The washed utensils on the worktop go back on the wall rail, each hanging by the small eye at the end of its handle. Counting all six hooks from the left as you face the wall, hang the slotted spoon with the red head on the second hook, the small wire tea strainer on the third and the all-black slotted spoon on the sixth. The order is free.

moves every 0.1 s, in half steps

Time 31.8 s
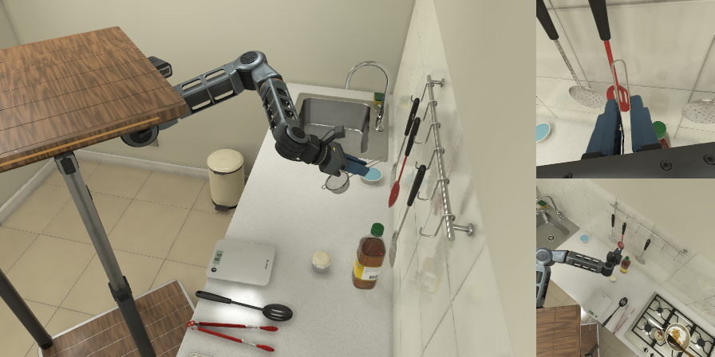C542 R573676460592540503505496400017e491645543

R519384437505536469500e499502504
R523392442503530472500
R523398445501524478500
R522416454498516486500e510508480
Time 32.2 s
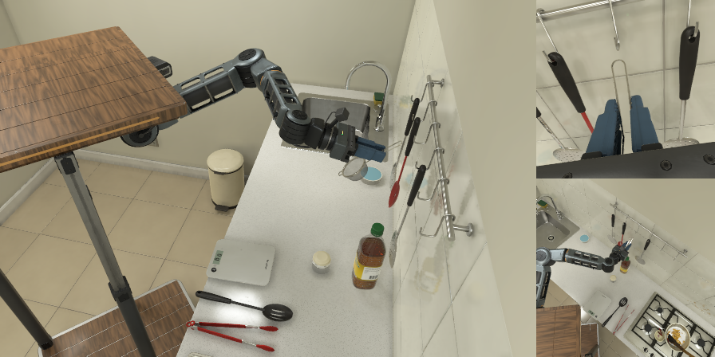C542 R578653447596522482482500402017e491643541

R519436467499508492500e514520478
R517460480
R510476490
R501486496
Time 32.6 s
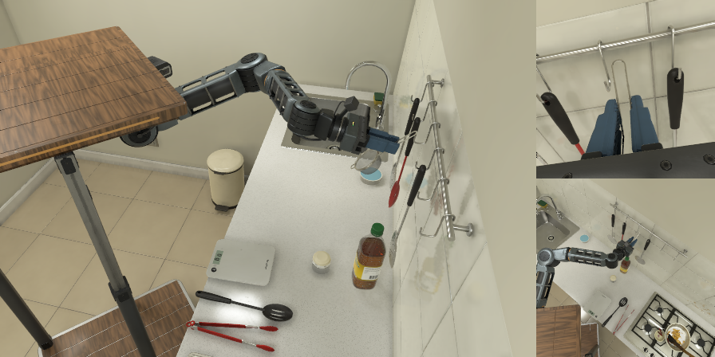C542 R582643442596519479478501402017e493644536

hold
R497496500
hold
R499498502
R503498510
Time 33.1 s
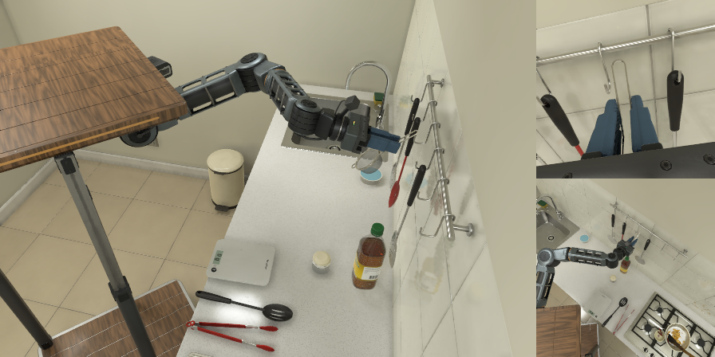C542 R582643442596519479478500402017e493644536

R509500519
R513504522500502500500
R513508522
R508508516
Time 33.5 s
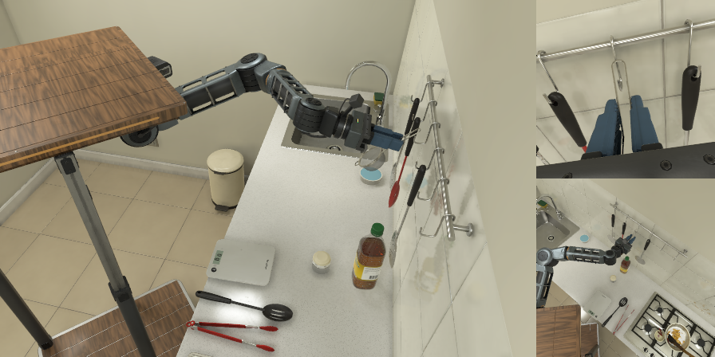C542 R586645447596519478478500403017e492646539

R502508507
R499510502
R500514500
R500518500
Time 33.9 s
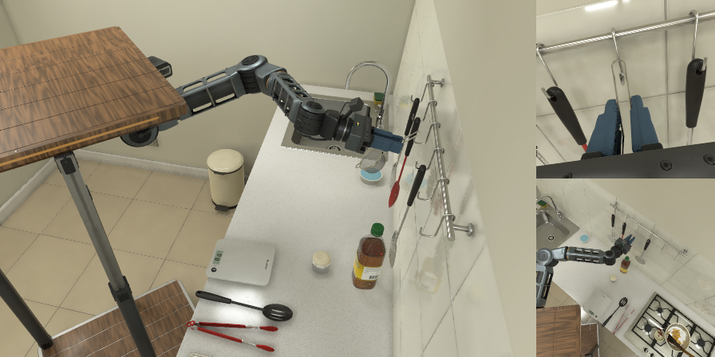C542 R586647447596517478478500403017e493648540

R498522499
R504528498502500501500
R507520498499500492500
R515520496495500479500
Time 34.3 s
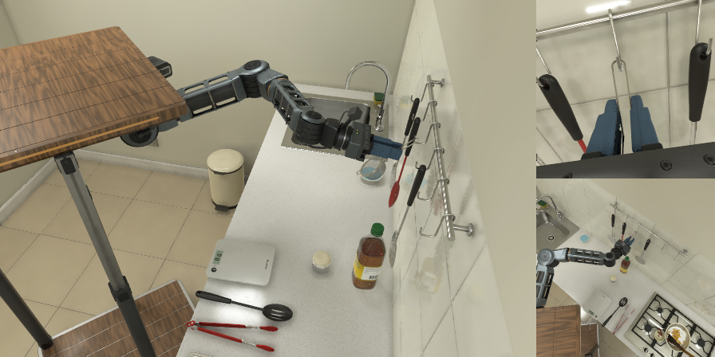C542 R588653447597513478478501402017e494653541

R518512493492500467500
R519510491491500458500
R520508493489500455500
R520504493488500452500
